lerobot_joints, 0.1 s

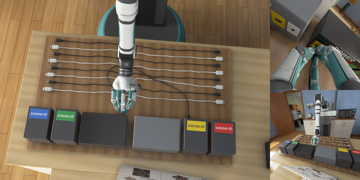R joints 6 74 98 -6 -52 109, 720 -42 58, 86 0 -51, -16 -95 -27, 8, tips 0 -10 145, 10 -3 146, 7 11 147, -9 11 146, -11 -5 147. Torso joints 852. Base. Camera 1074 31 1412, -31 -2 -95, -7 100 0
{"j1.pos": 5.5, "j2.pos": 74.1, "j3.pos": 97.8, "j4.pos": -6.1, "j5.pos": -51.6, "j6.pos": 109.2, "grip.pos": 5, "thumb_x.pos": 0.0, "thumb_y.pos": -9.7, "thumb_z.pos": 145.4, "index_x.pos": 10.3, "index_y.pos": -2.6, "index_z.pos": 145.9, "middle_x.pos": 6.7, "middle_y.pos": 11.3, "middle_z.pos": 146.8, "ring_x.pos": -8.8, "ring_y.pos": 10.7, "ring_z.pos": 145.8, "little_x.pos": -10.7, "little_y.pos": -5.2, "little_z.pos": 146.9, "t1.pos": 851.7, "forward.pos": 0.0, "left.pos": 0.0, "turn_left.pos": 0.0}

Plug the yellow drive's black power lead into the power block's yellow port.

{"j1.pos": 5.4, "j2.pos": 74.2, "j3.pos": 96.5, "j4.pos": -6.2, "j5.pos": -50.8, "j6.pos": 109.3, "grip.pos": 8, "thumb_x.pos": 0.0, "thumb_y.pos": 9.8, "thumb_z.pos": 131.9, "index_x.pos": -18.7, "index_y.pos": 6.0, "index_z.pos": 122.9, "middle_x.pos": -10.7, "middle_y.pos": -14.5, "middle_z.pos": 123.3, "ring_x.pos": 9.9, "ring_y.pos": -13.2, "ring_z.pos": 124.1, "little_x.pos": 19.8, "little_y.pos": 6.7, "little_z.pos": 122.4, "t1.pos": 851.7, "forward.pos": -0.3, "left.pos": 0.0, "turn_left.pos": 0.0}
